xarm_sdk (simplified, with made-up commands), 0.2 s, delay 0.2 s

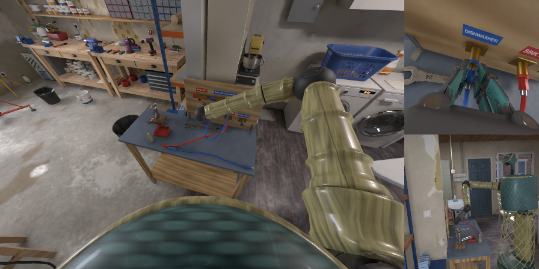R 862 -45 965, 65 -20 -73, -29 -96 0, 19. Head 0 49. Camera 129 0 1623, 66 0 -75, 0 -100 0
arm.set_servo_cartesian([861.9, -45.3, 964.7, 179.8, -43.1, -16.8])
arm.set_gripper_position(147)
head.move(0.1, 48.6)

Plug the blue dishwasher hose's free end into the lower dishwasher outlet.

arm.set_servo_cartesian([873.7, -48.6, 965.3, 179.9, -43.5, -16.9])
arm.set_gripper_position(0)
head.move(0.2, 48.6)
